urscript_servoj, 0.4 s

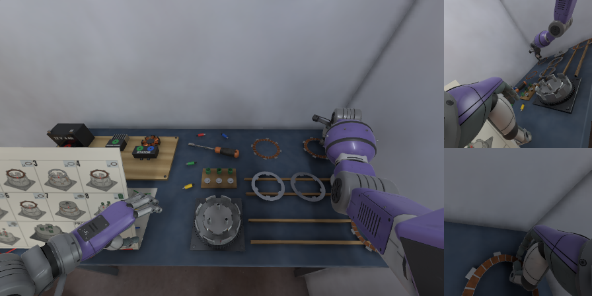R joints 52 28 24 54 -4 -60 19, 525 -593 15, 0 0 -100, 62 -79 0, 6, tips 18 31 107, 19 60 108, 6 44 64, -10 42 57. L joints -9 62 -6 143 53 -31 -7, 310 128 116, 25 -30 -92, -58 71 -39, 70, tips 15 -4 125, 21 -89 125, 4 -89 125, -12 -90 122. Torso joints 488. Base. Camera 132 -20 539, 65 -17 -74, -25 -97 0
servoj([0.9085, 0.4911, 0.4232, 0.9347, -0.0700, -1.0558, 0.3351]) # right
rq_move(240) # right
set_thumb([0.018, 0.031, 0.107]) # right
set_index([0.019, 0.060, 0.108]) # right
set_middle([0.006, 0.044, 0.064]) # right
set_ring([-0.010, 0.042, 0.057]) # right
servoj([-0.1509, 1.0830, -0.1069, 2.4895, 0.9282, -0.5361, -0.1231]) # left
rq_move(69) # left
set_thumb([0.015, -0.004, 0.125]) # left
set_index([0.021, -0.089, 0.125]) # left
set_middle([0.004, -0.089, 0.125]) # left
set_ring([-0.012, -0.090, 0.122]) # left
set_torso([0.488])
set_base([0.000, 0.000, 0.0000])

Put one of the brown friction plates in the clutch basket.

servoj([0.7785, 0.4054, 0.4325, 1.3180, -0.0968, -1.2845, 0.3758]) # right
rq_move(255) # right
set_thumb([0.018, 0.039, 0.103]) # right
set_index([0.020, 0.051, 0.104]) # right
set_middle([0.006, 0.045, 0.063]) # right
set_ring([-0.010, 0.042, 0.056]) # right
servoj([-0.1505, 1.0829, -0.1077, 2.4888, 0.9282, -0.5360, -0.1235]) # left
set_thumb([0.015, -0.005, 0.125]) # left
set_index([0.021, -0.090, 0.125]) # left
set_middle([0.004, -0.090, 0.125]) # left
